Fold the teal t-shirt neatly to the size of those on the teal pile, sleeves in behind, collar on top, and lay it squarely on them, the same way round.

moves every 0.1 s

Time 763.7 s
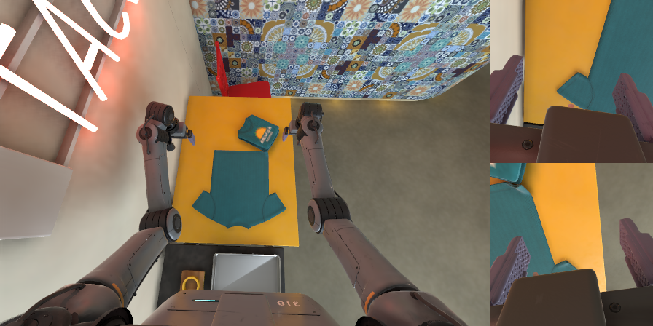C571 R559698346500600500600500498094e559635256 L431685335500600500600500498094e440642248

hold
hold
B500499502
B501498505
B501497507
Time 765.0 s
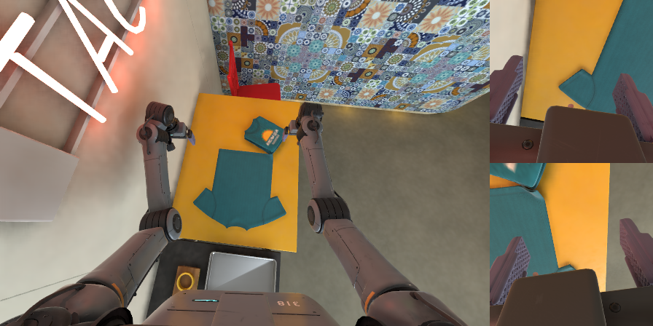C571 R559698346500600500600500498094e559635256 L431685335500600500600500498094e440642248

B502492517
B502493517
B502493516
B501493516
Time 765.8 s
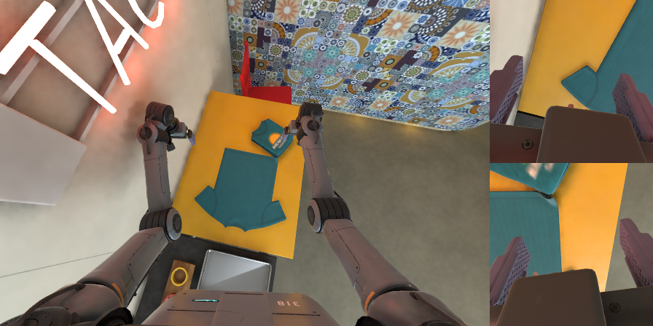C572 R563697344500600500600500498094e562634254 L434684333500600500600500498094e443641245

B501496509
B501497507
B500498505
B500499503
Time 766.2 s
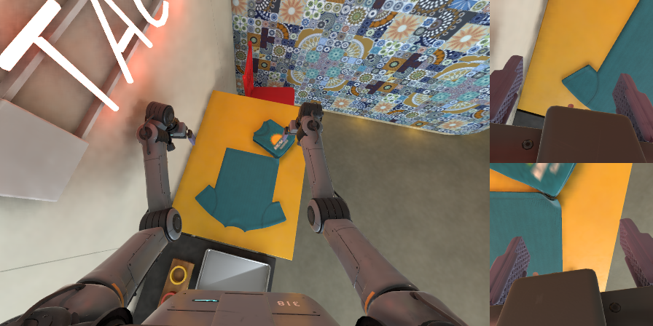C572 R563697344500600500600500498094e562634254 L434684333500600500600500498094e443641245

hold
B500499501
B500499503
B501498504
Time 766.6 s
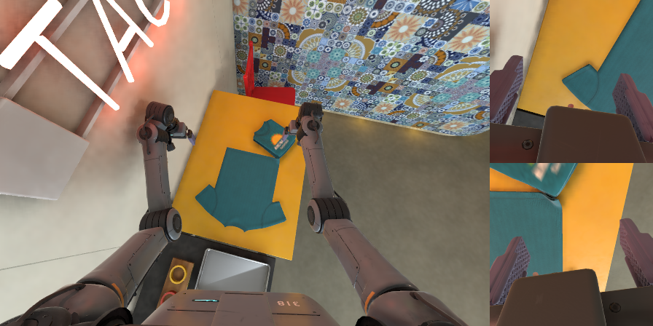C571 R561697348500600500600500497094e561634258 L433684337500600500600500498094e441641250

B501497505
B501497507
B501497508
B501497508
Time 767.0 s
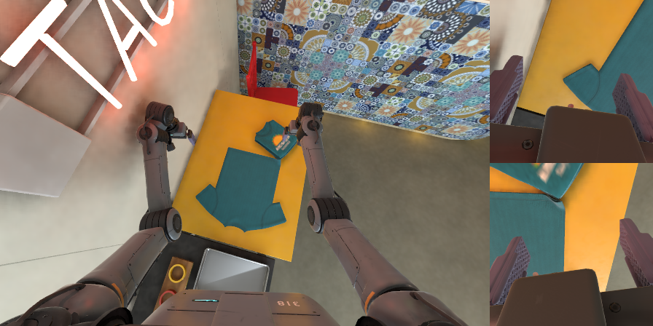C571 R561697348500600500600500497094e561634258 L432684337500600500600500498094e441641250

B501496508
B500496507
B500497507
B501498506
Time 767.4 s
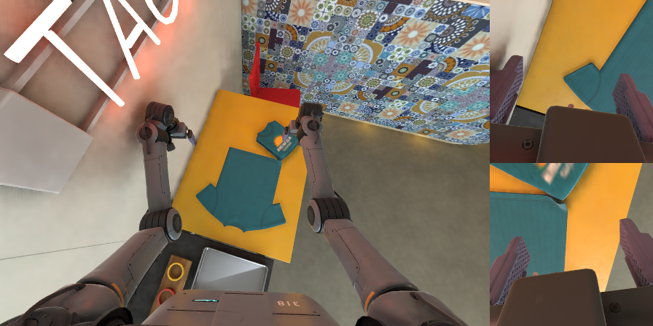C571 R561697348500600500600500498094e561634258 L432684337500600500600500498094e441641250

B501498505
hold
B500499501
hold
hold
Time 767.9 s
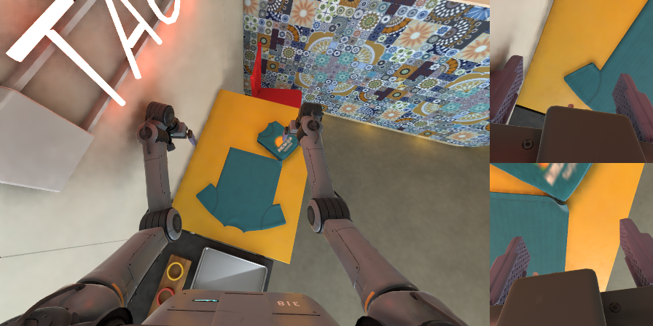C571 R561697348500600500600500497094e561634258 L433684337500600500600500497094e441641250

hold
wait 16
R500504500e500504500 L500504500e500504500
R500511500e500511500 L500511500e500511500
R500518499e500518500 L500518499e500518500
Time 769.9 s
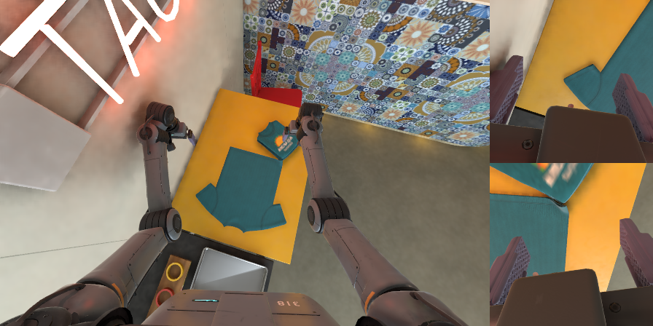C572 R559699344500600500600500497094e558634254 L430685334500600500600500497094e438641247

R499523500e500520500 L500523500e499521500
R499526500e500520501 L500526500e498521500
R500522500e500520500 L500523500e499520500
R500519500e500520500 L500520500e500520500
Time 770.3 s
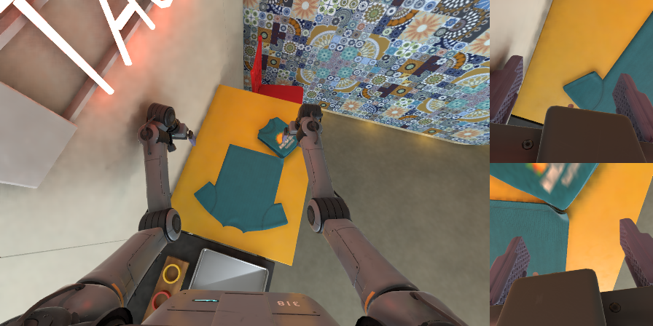C572 R561700345500600500600500497094e560634255 L432687335500600500600500497094e440641247

R500519500e500520500 L500519500e500520500
R500519500e500520500 L500519500e500520500
R500520500e500520500 L500520500e500520500
R500521500e500520500 L500521500e500520500
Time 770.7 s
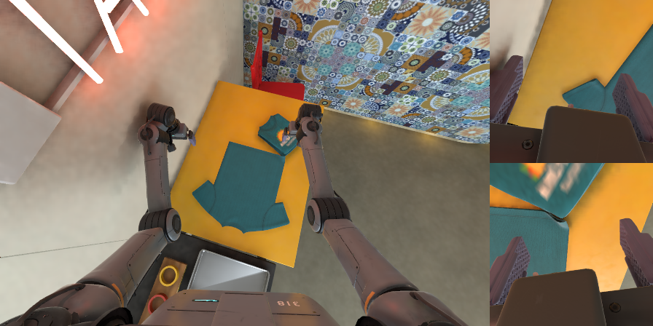C572 R561702344500600500600500498094e561637254 L432689333500600500600500498094e441645245

R500520500e500520500 L500520500e500520500
R500519500e500520500 L500518500e500520500
R500518501e500520500 L500517500e500520501
R500514500e500520500 L500515500e502520501
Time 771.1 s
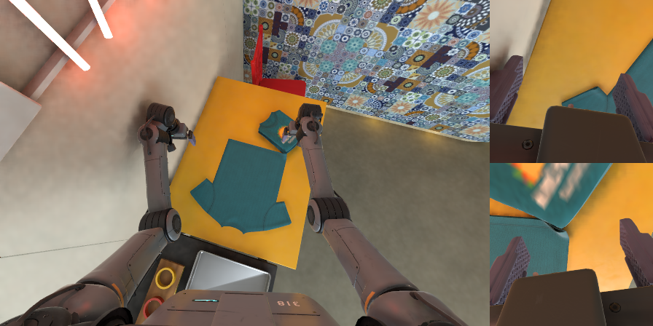C572 R555695343500600500600500497094e554630253 L427682333500600500600500497094e434638245

R500508500e500514499 L500508500e502513501
hold
L500500501
hold
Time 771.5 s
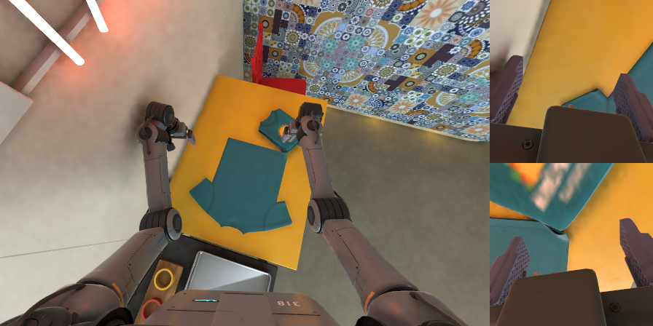C572 R561699344500600500600500497094e560635254 L432685334500600500600500497094e440642247

hold
R500500500
R500500499500501500500 L502501499500502500500
R499500498500504500500 L505502497500506500500
R498501498500504500500 L506502497500506500500
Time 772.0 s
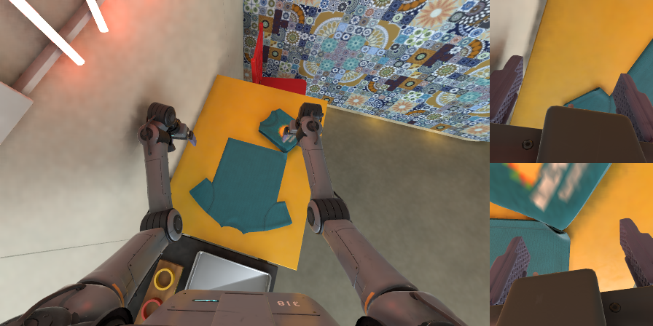C572 R561699343500600500600500493094e560636253 L434686334500600500600500491094e441643246

Le504499502
L500500500
R500500500500501500495 L501501500500501500495
R499500498500504500500 L505503497500506500500e504499501
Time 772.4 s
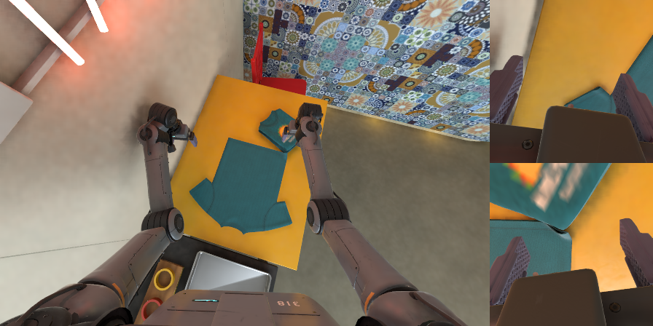C572 R560699343500600500600500491094e560636253 L435686333500600500599500488094e442642246

R498501496500506500491 L508503495500508500492
R497501496500508500500 L505501497500505500500
R497500496500508500500
hold
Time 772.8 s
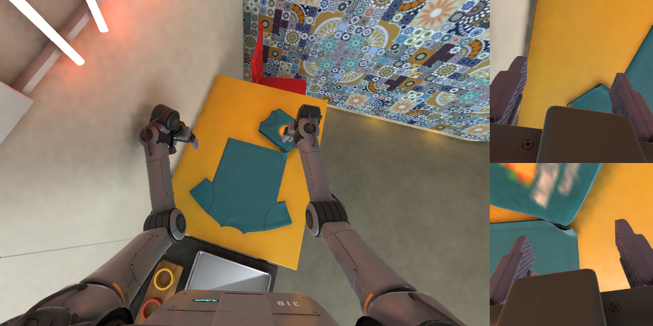C572 R559699341500600500598500480085e559637252 L436687332500600500598500482086e443642246

hold
hold
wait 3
B500499502
B501498505
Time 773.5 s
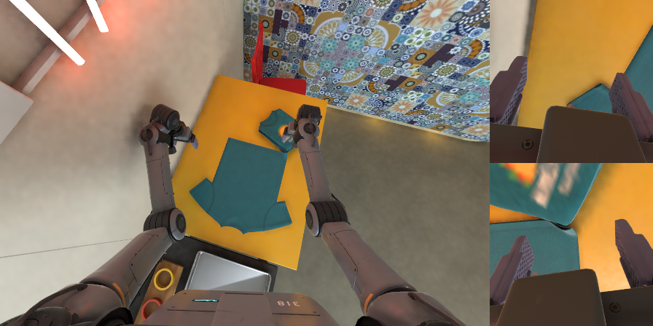C572 R559699341500600500598500480085e559637252 L436687332500600500598500482086e443642246

B501496508
B501495510
B501494512
L500501500 B502493514
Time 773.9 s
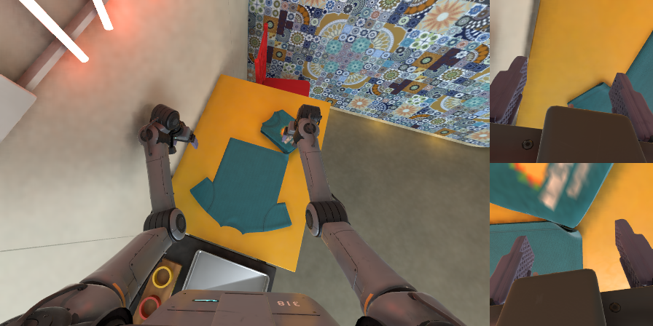C572 R552700339500600500598500481085e553638250 L429688329500600500598500482086e437644244

B502492516
B502492516
B502492516
B501493515
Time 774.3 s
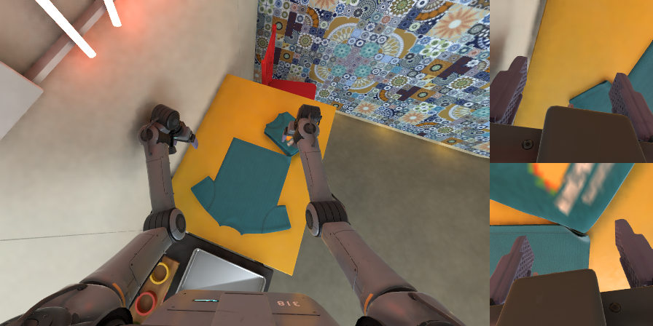C572 R553700339500600500598500480085e553638250 L430688330500600500598500482086e437644244

B501493514
B501494513
B501495511
B501496507
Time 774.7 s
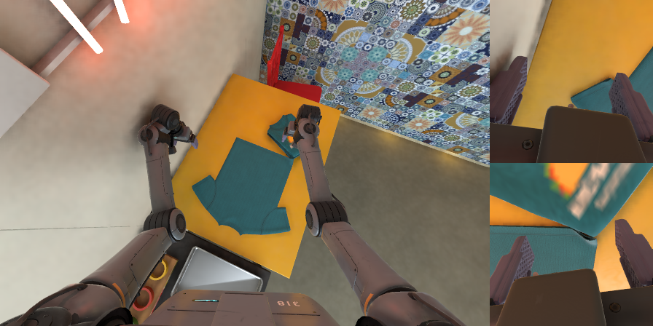C572 R552700339500600500598500481085e552638250 L429688330500600500598500482086e437644244

B501498504
hold
hold
hold
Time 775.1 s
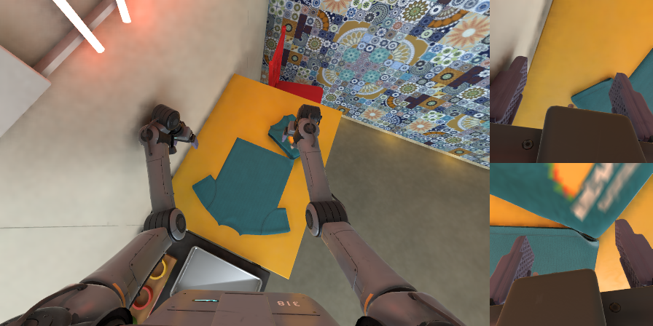C572 R553700339500600500598500480085e552638249 L430688330500600500598500482086e437644244

hold
L500500500
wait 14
R499500499500502500500 L504504501500502500500
R498501498500504500496 L507509503500505500497
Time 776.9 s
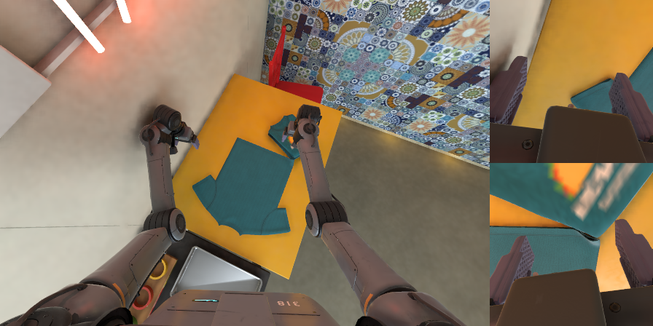C572 R552700339500600500598500478085e552638249 L431690330500600500598500480086e437644244

R498501497500505500500 L509512503500507500500
R498501497500505500494 L510513503500507500495
R498501496500506500500 L512514503500507500500
R498501496500507500497 L513515503500508500493
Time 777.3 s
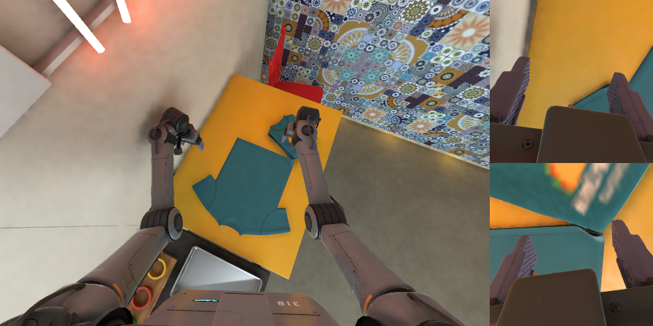C572 R552701338500600500596500471079e552639248 L435695331500600500595500470081e435643245

R498501496500507500500 L513514503500509500500
R498501496500507500497 L513514502500509500500
R497501495500507500500 L514513501501510499500
R497501495500508500496 L514511499501511499495
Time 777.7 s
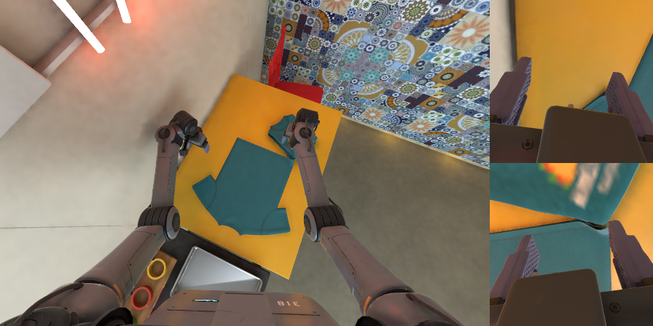C572 R550701335500600500591500459069e551640246 L442702332500600500589500455073e433643246

R497502495500509500500 L514509496500512500500
R497501495500509500496 L514506495500513500496
R497501495500508500500 L514505494500514500500
R497502494499508500497 L514505493500516500497
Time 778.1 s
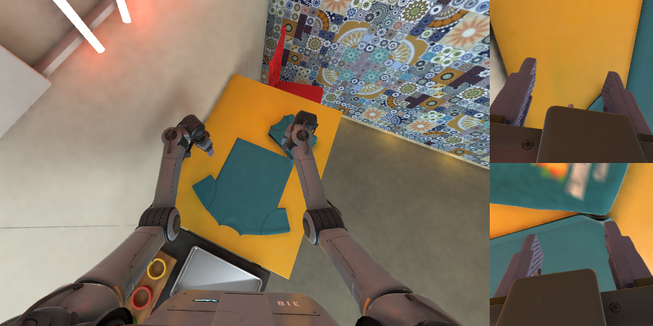C572 R549702333500600500585500447062e551641244 L448705330500600500578501437066e433643246

R497502494499509500500 L514505492500516500500
R497501495500510500496 L515505492500516500496
R497501495500509500500 L515504492500516500500
R497501495500509500496 L514504491499516500496
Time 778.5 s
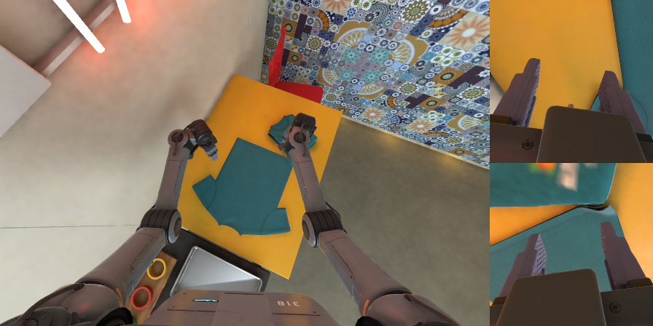C572 R548702331500600500577500436054e550642243 L455707326500600501560501420058e434643245

R497502495500509500500 L514504490499516500500
R497502495500509500497 L514504490500516500497
R497502494500509500500 L513503489500516499500
R497501495500509500497 L512502488500516500497
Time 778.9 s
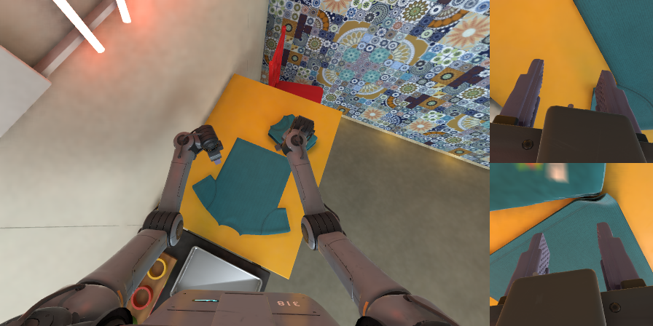C572 R546703328500600500567500425048e550643241 L461708321500600500538500407052e435644243

R497501495500508500500 L512502488500515500500
R497501496500508500497 L511502488500514500497
R497501495500508500500 L511502487500514500500
R497501495500507500497 L511501487499513500497
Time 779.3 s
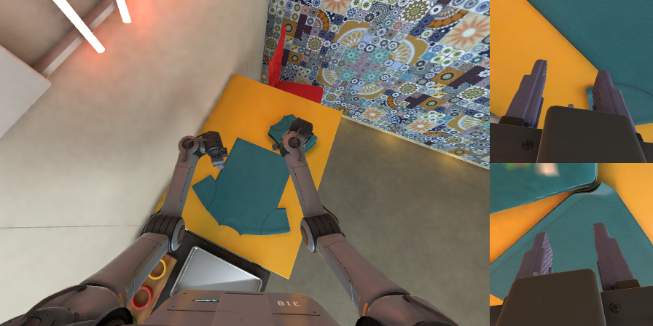C572 R545703327500600500558500419045e550644240 L465709316500600501519501402049e436646240

R498502496500507500500 L510501487499512500500
R498501497500507500500 L509501487500512500500
R497501496500506500500 L508501487500511500500
R498501496500506500496 L507500488500510500496
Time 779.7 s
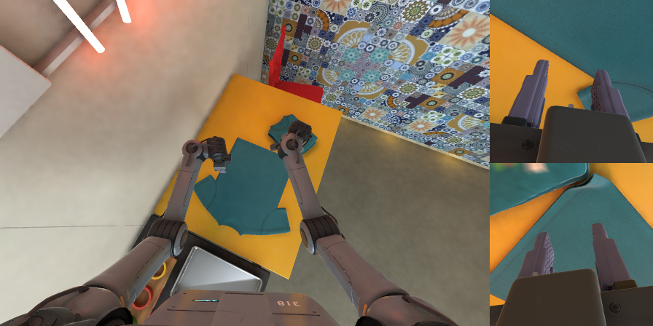C572 R544704324500600500548500412038e549644239 L470709310500600500499500400042e438647237

R499500498500505500500 L506501489500509500500e505504488
R499500498500504500500 L505500490500507500500e505504488
R499501498 L503500494500504500500e504502493
Le501500498
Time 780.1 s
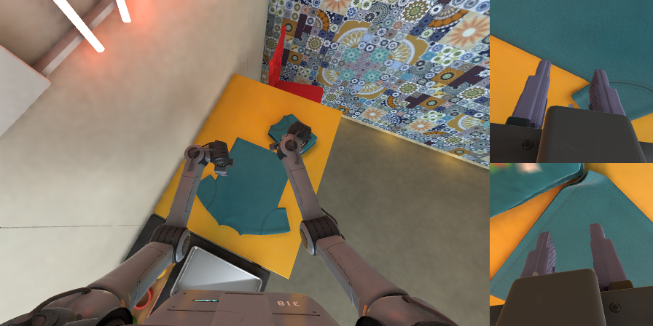C572 R544704324500600500544500410038e549645238 L471709306500600500490500401042e440648233

hold
L500500500
hold
B501497506
B502492518
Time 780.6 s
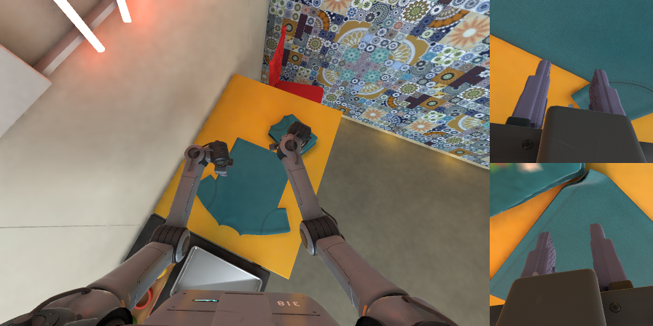C572 R543704324500600500545500410038e549644238 L471709306500600500490500400042e440648233

B504486530
B506480541
B507476551
B509472560
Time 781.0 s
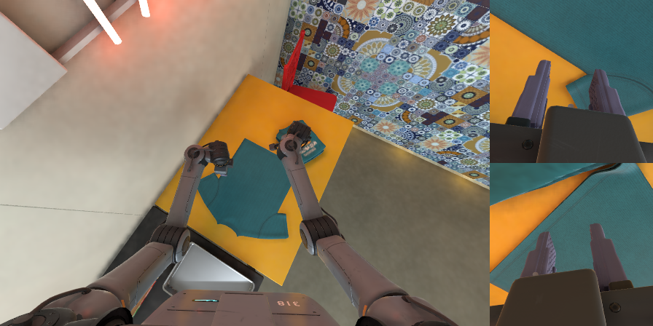C571 R548701331500600500546500411038e556642245 L477706312500600500492500400042e447645237

B510469567
B511467572
B511466574
B511465575
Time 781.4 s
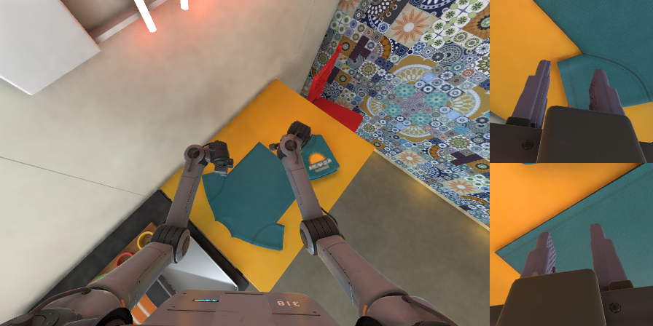C572 R547704330500600500548500412038e556644245 L475709310500600500494500400042e447648235

B511466573
B511468569
B510471563
B508474556
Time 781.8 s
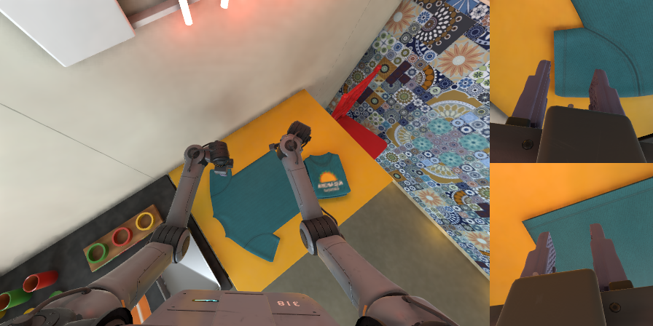C572 R547705332500600500546500411038e554646247 L475710314500600500492500400042e445650239

B506478547
B505483536
B503489525
B502495512
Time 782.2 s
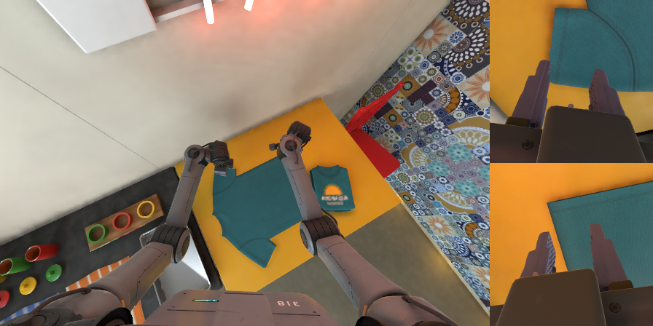C572 R547701328500600500546500411038e554641242 L475706309500600500492500400042e445645235

hold
hold
hold
hold
hold
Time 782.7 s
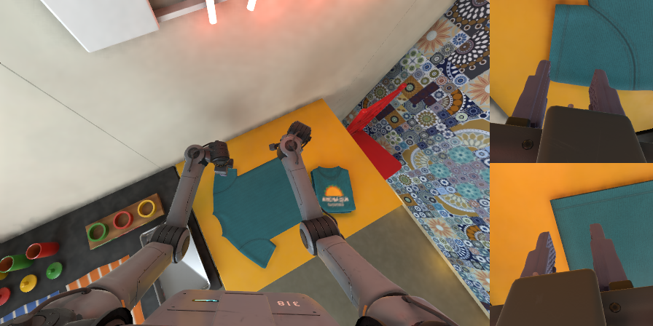C572 R547701327500600500545500411038e554641242 L475706309500600500491500400042e445645235

R500504500 L499503500
R500509500 L499506500
R499512500 L498508500
R500513500 L498509501
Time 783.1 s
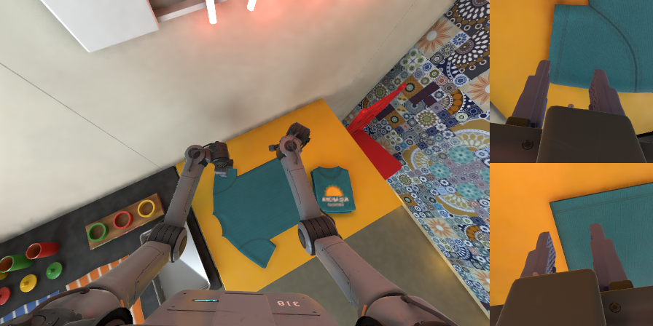C572 R547704327500600500545500411038e552641242 L475708309500600500491500400042e442645236

R500514501 L499511501
R499515501 L499512500
R499516501 L498511500
R500516500500499500500 L497511500
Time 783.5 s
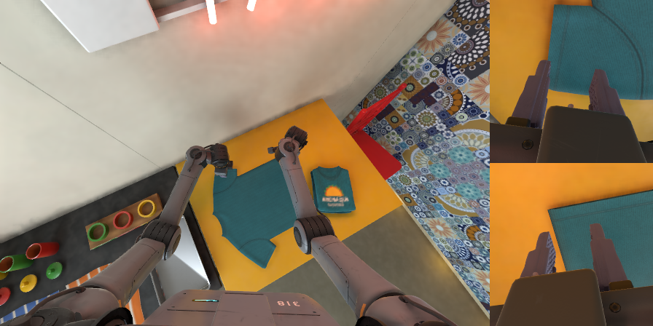C572 R547711328500600500545500411038e549640242 L474713309499600500491500400042e437645238

R500515500 L498511500
R500513501 L498510500
R500511501 L499508500500499499500
R500509500 L499506501
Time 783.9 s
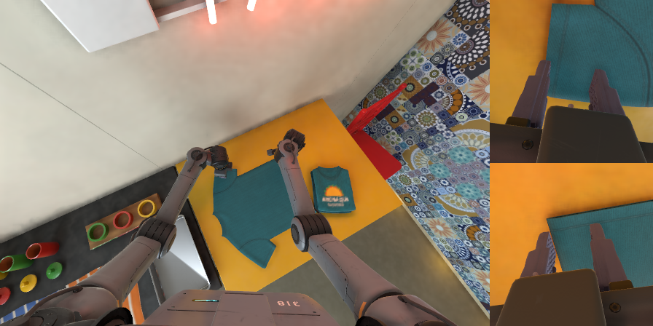C572 R547717328500600500546500411038e547639244 L473718309500600500492500400042e434644239

R499506499 L499504500500500500500
R500502500
hold
hold
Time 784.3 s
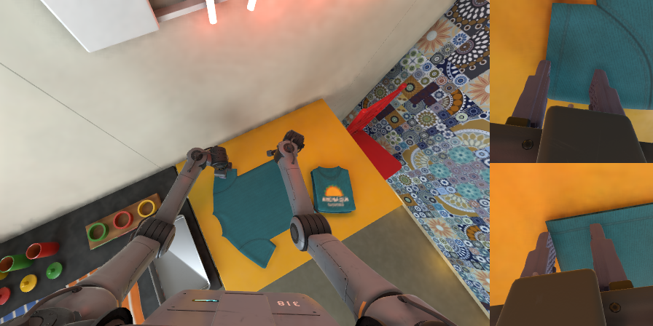C572 R547719328500600500546500411038e546639244 L473719309500600500492500400042e433644239

hold
hold
R500502500 L500502500
R500504500 L500504500
R500505500 L500505500
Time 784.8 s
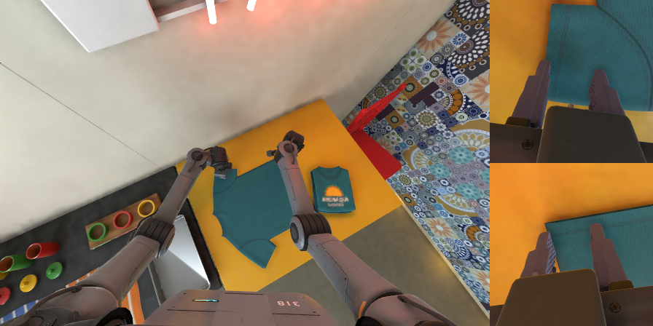C572 R547719328500600500546500411038e546639244 L473719309500600500492500400042e433644239

R500505500 L500505500
R500505500 L500506500
R500505500 L500506500
R500505500 L500505500
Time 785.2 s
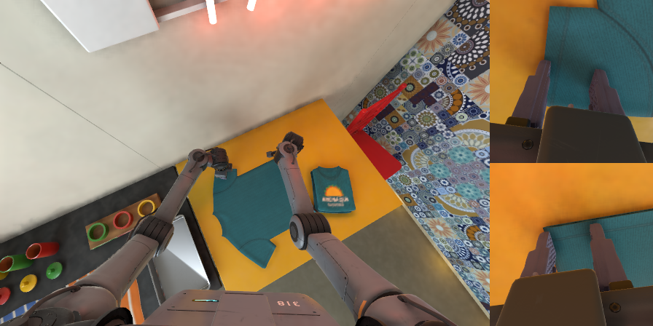C572 R547722328500600500546500411038e546639245 L473722309500600500492500400042e432643240

R500504501 L500503501
L500502501
hold
R500502499
hold
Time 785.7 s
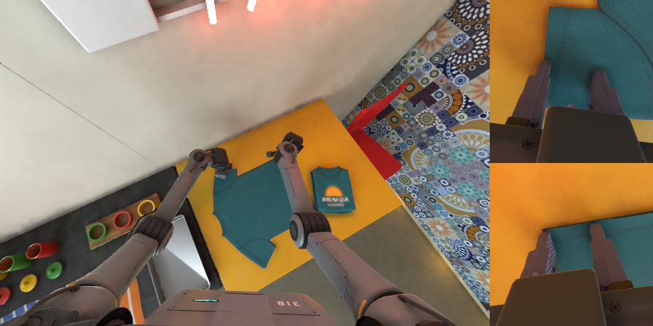C572 R547723328500600500546500411038e546638245 L473723310500600500492500400042e432643240

R500501499500500500493 L500501499500500500492
hold
hold
R500502499500500500504
hold
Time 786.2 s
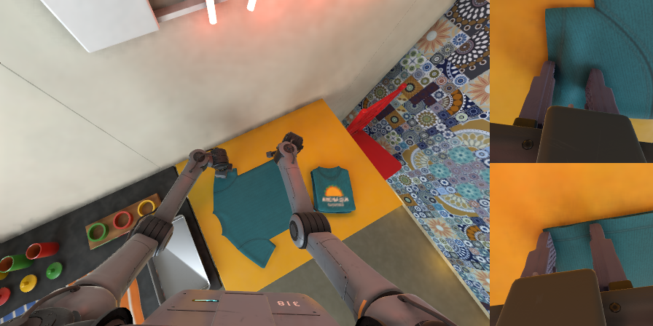C572 R547723328500600500546500411032e546638245 L473723310500600500492500400034e432643240

hold
R500501499500500500496 L500501499499500500496
L500501498
R501502497500500500490 L500501497500500500493
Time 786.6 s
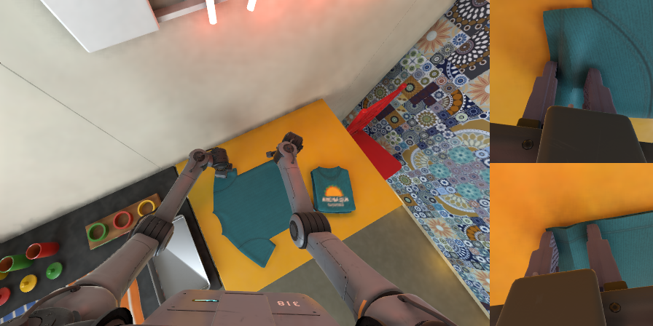C572 R547723328500600500546500411032e546638245 L473723310500600500492500400030e432643240

R501502496 L499501496
R501501496500500501493 L499501495500500500495
R501502496 L499501496
R501502496500500500496 L500502496500500500495
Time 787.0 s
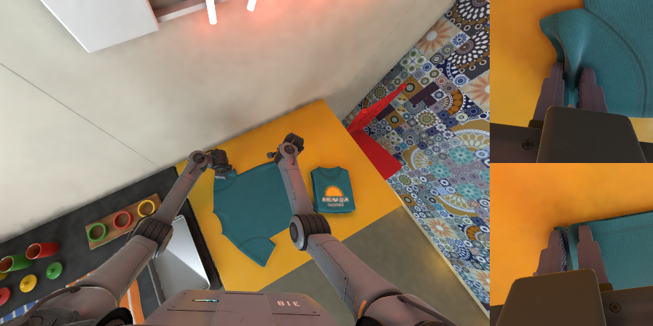C572 R548723327500600500546500411017e546639244 L473723308500600500492500400018e431644239

R501502496 L500501496
R502502496500500500496 L499501495499500500495
R502502495 L499502495
R502502496500500500495 L500502495500500500495
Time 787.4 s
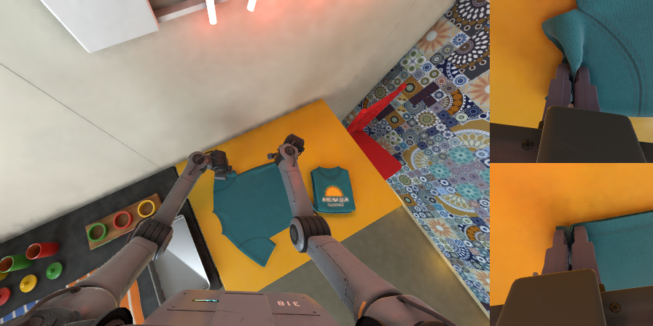C572 R548723326500600500546500411008e546640242 L473723307500600500492500400008e431644238

R502502496 L500501495
R502502495 L500501495
R502502495 L499502496
R502502495 L499502496
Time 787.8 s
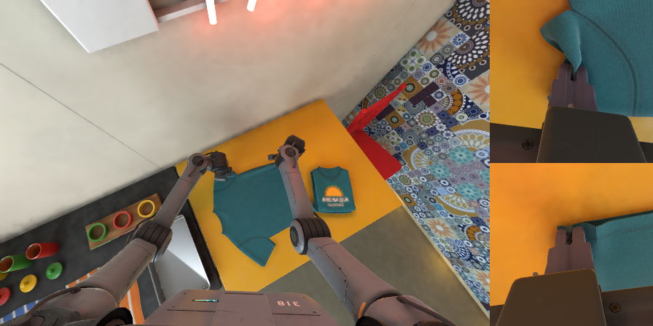C572 R549723325500600501546501411004e546641241 L473723306500600500492500400004e431645236

hold
hold
hold
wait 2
Re504502498
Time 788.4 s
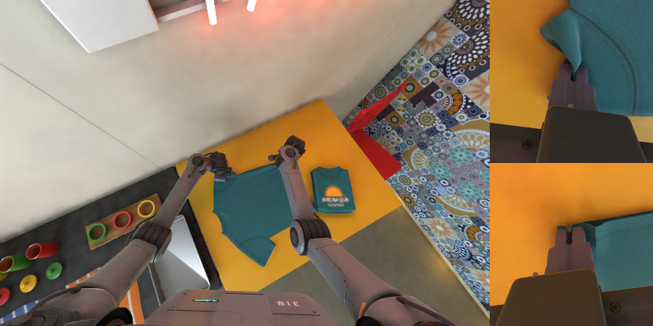C572 R549723324500600501546501411004e546641241 L473723305500600500492500400004e431645236

Re510504495
Re513505493
Re514505493
Re514505494
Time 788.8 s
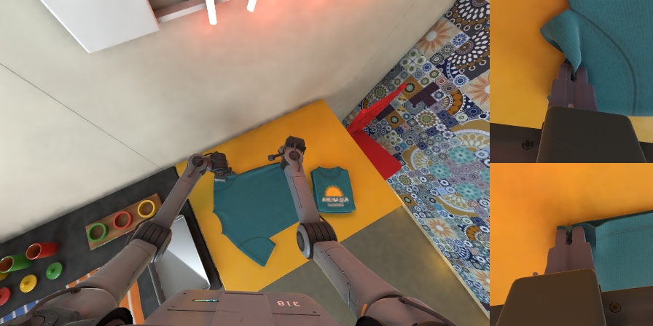C572 R549723324500600500546500411004e552643238 L473723305500600500492500400004e431645236

Re513503496
Re513502498
Re513501499
Re512501501
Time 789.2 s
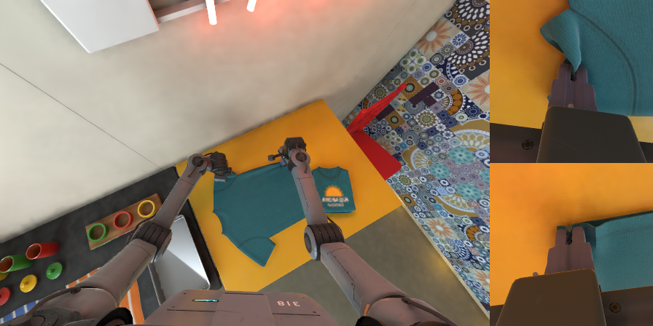C572 R549723324500600500546500411004e557644237 L473723305500600500492500400004e430645236

Re512500503
Re512498505
R500501498 L500500498500499500500
R500500498500500501500e505500500 L500497498501498500500
